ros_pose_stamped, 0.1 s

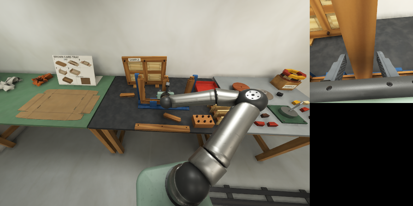R 604 -35 181, 89 -19 -42, -21 -98 1, 60. Base. Head -9 47. Camera 12 137 705, 67 -11 -73, -16 -99 0
pose: {position: {x: 0.6037, y: -0.0353, z: 0.1812}, orientation: {x: 0.838, y: -0.085, z: 0.535, w: 0.059}}
gripper: {position: 0.0597}
base: {forward: 0.0000, left: 0.0000, turn_left: 0.000}
head: {pan: -0.159, tilt: 0.819}

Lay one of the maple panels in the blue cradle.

pose: {position: {x: 0.5746, y: -0.0345, z: 0.1813}, orientation: {x: 0.843, y: -0.082, z: 0.527, w: 0.071}}
base: {forward: 0.0001, left: -0.0001, turn_left: 0.000}
